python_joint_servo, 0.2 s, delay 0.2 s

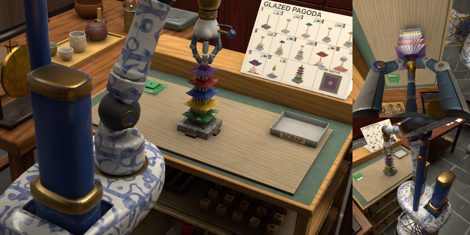R joints 23 18 26 92 -9 72 -142, 510 -25 1073, 0 -1 -100, -83 56 0, 19, tips 0 -17 146, 15 9 146, -14 9 146. Torso joints 523. Base. Camera -944 -722 1777, 76 42 -50, 50 -87 4
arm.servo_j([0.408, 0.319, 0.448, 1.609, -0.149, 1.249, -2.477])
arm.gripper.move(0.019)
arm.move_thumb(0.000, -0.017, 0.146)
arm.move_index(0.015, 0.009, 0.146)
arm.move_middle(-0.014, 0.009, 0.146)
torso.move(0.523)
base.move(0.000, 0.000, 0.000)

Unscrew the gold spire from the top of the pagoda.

arm.servo_j([0.416, 0.318, 0.455, 1.609, -0.150, 1.251, -2.527])
arm.gripper.move(0.024)
arm.move_thumb(0.000, -0.021, 0.147)
arm.move_index(0.018, 0.011, 0.146)
arm.move_middle(-0.017, 0.010, 0.146)
